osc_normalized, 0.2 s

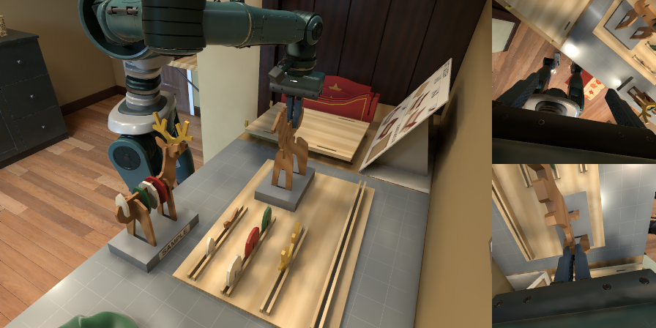R 435 -252 207, -1 0 -100, -93 37 1, 5. L 284 -51 374, 0 0 -100, 0 -100 0, 110. Base. Camera 373 -945 543, -5 83 -56, 100 8 2

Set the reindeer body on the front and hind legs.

[0.012, -0.006, -0.032, 0.000, 0.000, 0.000, 0.99, 0.000, 0.000, 0.000, 0.000, 0.000, 0.000, -1.00, 0.000, 0.000, 0.000]
